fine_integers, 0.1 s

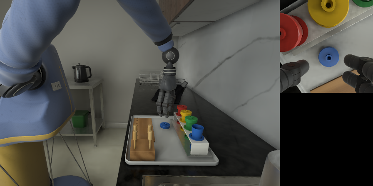R 725 -186 951, 0 0 -100, -61 -79 0, 55, tips 0 -40 176, 15 38 178, -15 39 178. Base. Camera 525 -839 1219, 9 96 -26, 100 -9 1
72469,-18633,95133,29702,-10187,2,5532,0,-3966,17628,1517,3781,17760,-1517,3851,17803,0,0,0

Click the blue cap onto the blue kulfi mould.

71990,-18729,92671,29725,-10134,-18,5512,0,-3985,17630,1517,3794,17754,-1517,3776,17811,1,1,-6
